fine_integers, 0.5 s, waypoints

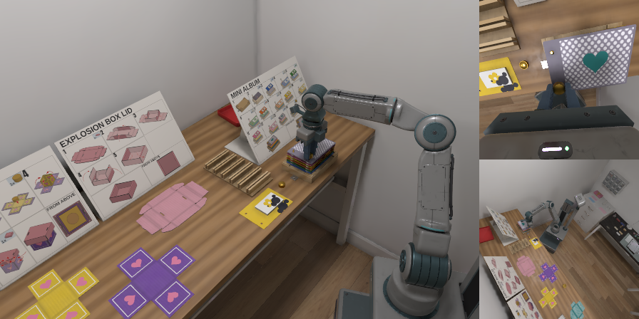R 434 -302 111, 0 0 -100, -53 -85 0, 23. Base. Camera 363 725 924, 24 -74 -63, -96 -27 -5
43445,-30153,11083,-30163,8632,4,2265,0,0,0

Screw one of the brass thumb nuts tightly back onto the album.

43394,-30149,10258,-30165,8633,4,1781,1,-6,2
